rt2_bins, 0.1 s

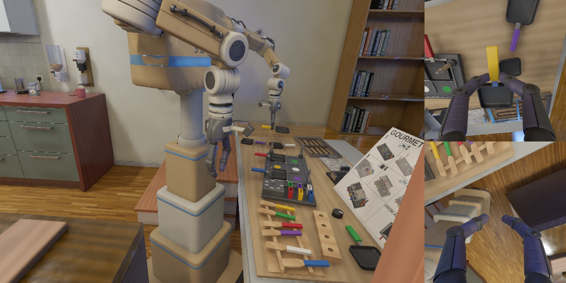R 330 -294 228, 0 0 -100, 7 -100 0, 23, tips 0 -20 146, 0 20 146. L 220 460 149, 4 1 -100, -37 93 -1, 12, tips 0 13 145, 0 -15 146. Base. Camera 611 -760 515, -51 78 -35, 83 55 3

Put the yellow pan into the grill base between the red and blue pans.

0 128 128 128 128 128 128 208 128 128 128 128 128 128 133 110 128 129 127 127 255 128 128 128 128 128 128 128 128 128
